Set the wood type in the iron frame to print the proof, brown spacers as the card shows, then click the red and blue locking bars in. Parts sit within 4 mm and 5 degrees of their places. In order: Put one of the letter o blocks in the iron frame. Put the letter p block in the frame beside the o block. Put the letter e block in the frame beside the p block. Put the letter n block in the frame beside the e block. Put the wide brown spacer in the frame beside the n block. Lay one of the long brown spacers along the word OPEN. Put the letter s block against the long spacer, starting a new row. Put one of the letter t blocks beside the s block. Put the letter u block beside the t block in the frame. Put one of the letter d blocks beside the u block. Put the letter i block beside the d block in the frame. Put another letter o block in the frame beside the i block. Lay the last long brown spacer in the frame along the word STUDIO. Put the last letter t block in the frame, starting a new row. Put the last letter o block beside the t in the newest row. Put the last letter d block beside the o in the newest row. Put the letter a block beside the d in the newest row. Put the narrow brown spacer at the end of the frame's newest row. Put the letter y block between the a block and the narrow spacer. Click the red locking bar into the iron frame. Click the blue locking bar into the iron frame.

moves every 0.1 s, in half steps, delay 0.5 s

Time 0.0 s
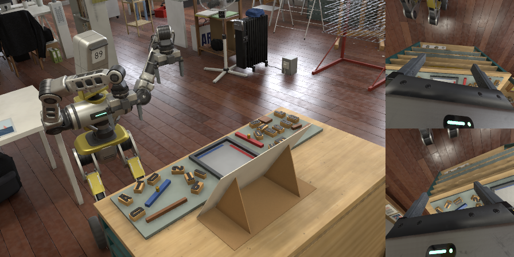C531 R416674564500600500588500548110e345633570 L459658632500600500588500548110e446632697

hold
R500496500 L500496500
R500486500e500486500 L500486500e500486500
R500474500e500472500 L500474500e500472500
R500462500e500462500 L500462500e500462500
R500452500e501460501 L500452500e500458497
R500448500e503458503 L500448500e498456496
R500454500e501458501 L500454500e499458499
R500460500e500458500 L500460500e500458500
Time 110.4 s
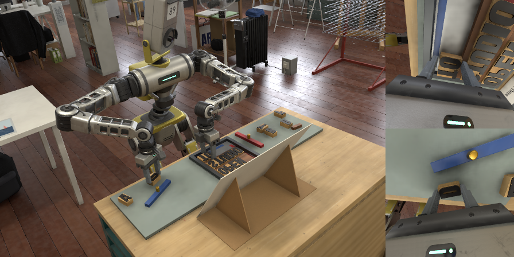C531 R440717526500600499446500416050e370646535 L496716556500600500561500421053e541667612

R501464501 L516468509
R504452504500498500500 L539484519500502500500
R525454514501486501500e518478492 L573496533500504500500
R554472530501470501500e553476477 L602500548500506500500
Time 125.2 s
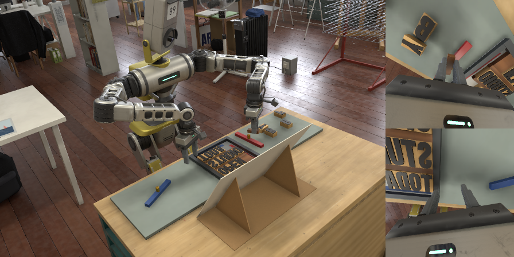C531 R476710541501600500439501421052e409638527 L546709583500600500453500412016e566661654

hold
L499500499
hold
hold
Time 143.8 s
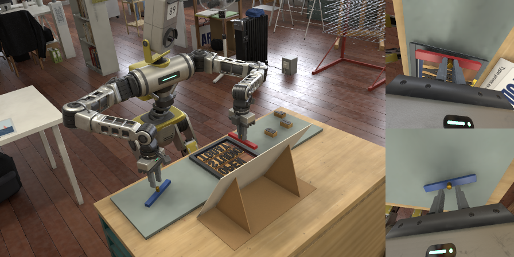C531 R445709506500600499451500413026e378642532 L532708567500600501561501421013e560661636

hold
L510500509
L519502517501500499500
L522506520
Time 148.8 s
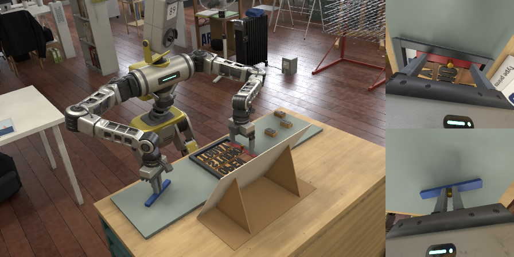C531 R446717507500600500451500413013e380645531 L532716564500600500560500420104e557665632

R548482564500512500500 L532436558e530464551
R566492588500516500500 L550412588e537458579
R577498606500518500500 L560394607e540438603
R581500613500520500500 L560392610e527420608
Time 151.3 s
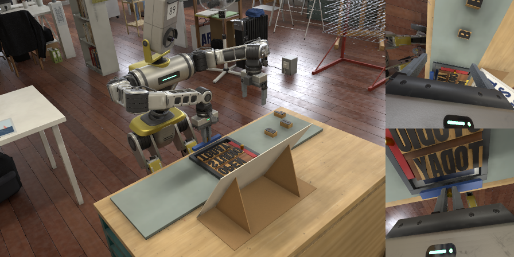C531 R495709573500600500421500439013e437636535 L550677597500600500560500420104e568642663

R507502493
hold
hold
hold
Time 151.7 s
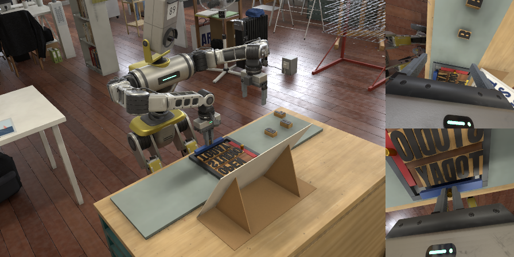C531 R498711570500600500420500440013e437637535 L550677596500600500560500420104e568642663

R499500501
R499502501
R499506501
R499514501
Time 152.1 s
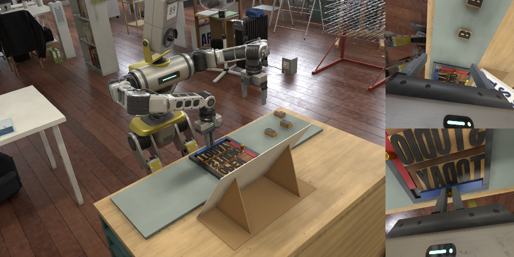C531 R499712569500600500420500440013e438638535 L550677597500600500560500420104e568642663

R499520501
R500524500
R500524500
R500524500
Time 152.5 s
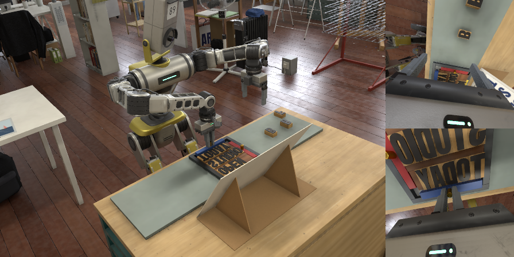C531 R498712569500600500420500440013e438638535 L550677597500600500560500420104e568642663

R499530499
R499530499
R499530499501500501500
hold
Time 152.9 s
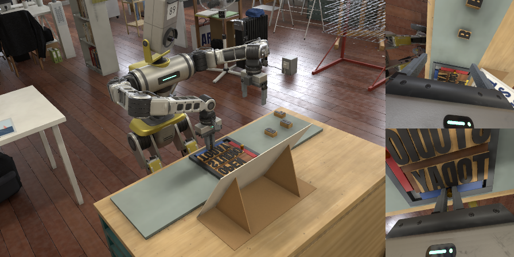C531 R498716569500600500420500440013e438640535 L550676597500600500560500420104e568642663

hold
R499520499
R499510499
R499500499
R499494499
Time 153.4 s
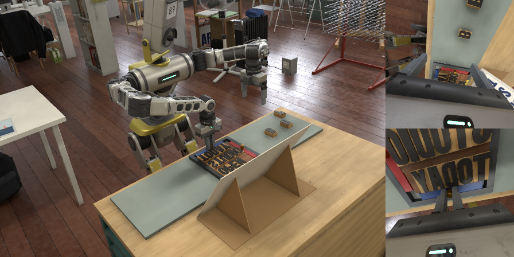C531 R498717569501600499420500440013e439641535 L550677597500600500560500420104e568642663

R499492499
hold
hold
R499492499501500501540
R499492499501500501540
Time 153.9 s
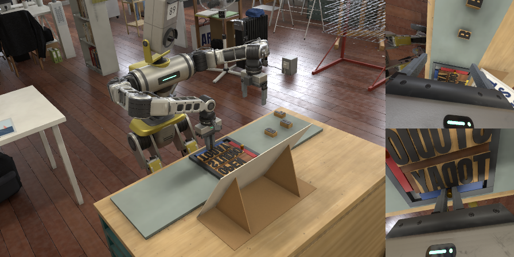C531 R498717569501600499420500440013e438641535 L550677597500600500560500420104e568643663

R499492499500500500540
R499498501500500500540
R501500501500500500540e503496503
R500500500500500500522e503496503
Re501498501
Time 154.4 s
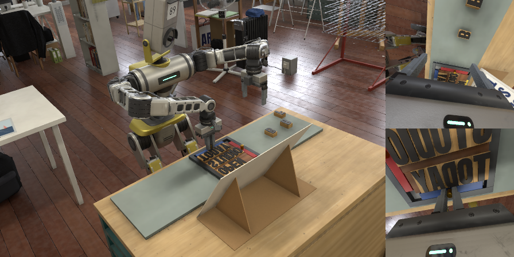C531 R498716569500600500420500440027e438641535 L550676596500600500560500420104e568642663

hold
R500494500
R500484500
R500472500
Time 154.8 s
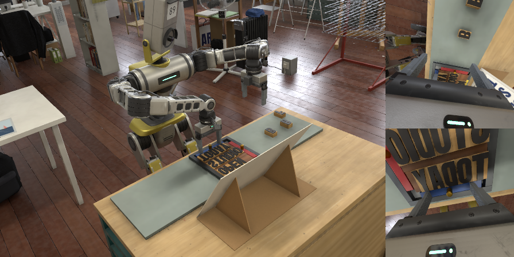C531 R498716569500600500420500440104e438640535 L550677597500600500560500420104e568643663

R499466499
R492458482
R478452456
R462438426
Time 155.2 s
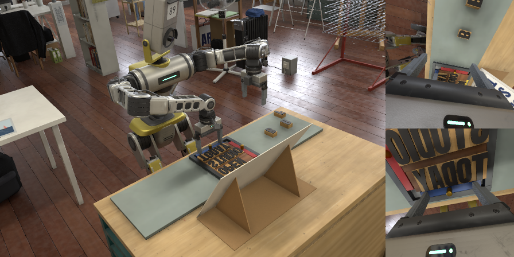C531 R498715569500600500420500440104e438639535 L550677597500600500560500420104e568643663

R449418398
R442404381
R441402377
R447414394
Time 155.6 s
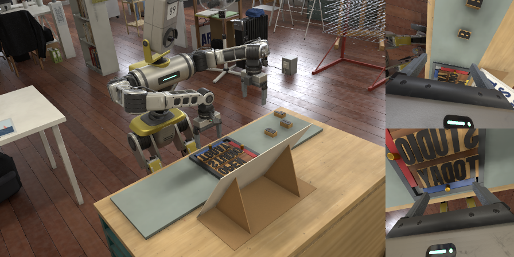C531 R497706566501600500420500440104e436636534 L550677597500600500560500420104e568643663

R459436420e456480504
R476462452
R490484478
hold
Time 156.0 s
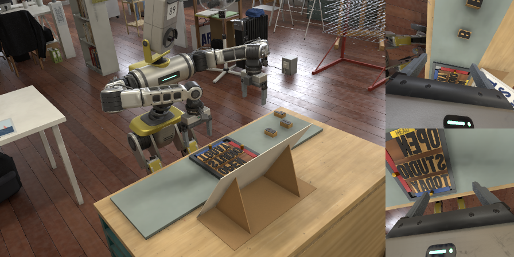C531 R486688544501600500420501440104e417630530 L550677597500600500560500420104e568643663

R501500499
hold
hold
hold
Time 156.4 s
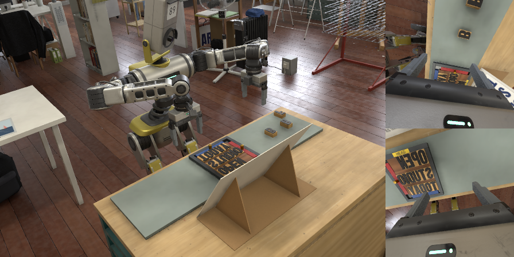C531 R478676530501600500420501440104e406626530 L550677597500600500560500420104e568643663

hold
hold
hold
hold
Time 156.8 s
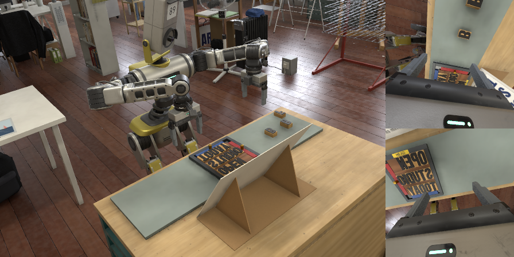C531 R478676529500600500420500440104e406626530 L550677597500600500560500420104e568643663

hold
hold
hold
hold
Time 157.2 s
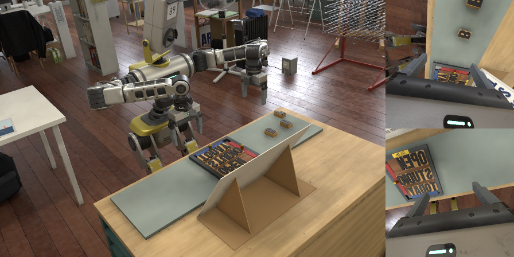C531 R478676529500600500420500440104e406626530 L550677597500600500560500420104e568643663

done
